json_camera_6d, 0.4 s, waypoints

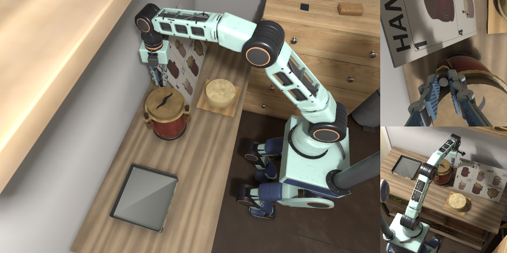R -121 -192 938, 2 49 87, 99 11 -8, 17. Base. Camera 950, -2 -48 -88
{"arm": {"position": [-0.121, -0.192, 0.938], "rotation": [0.130, -0.864, 0.486, 0.991, 0.105, -0.077], "gripper": 0.017}, "base": [0.000, 0.000, 0.000]}

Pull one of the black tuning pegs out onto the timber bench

{"arm": {"position": [-0.121, -0.195, 0.934], "rotation": [-0.369, -0.812, 0.452, 0.929, -0.329, 0.167], "gripper": 0.000}, "base": [0.000, 0.000, 0.000]}
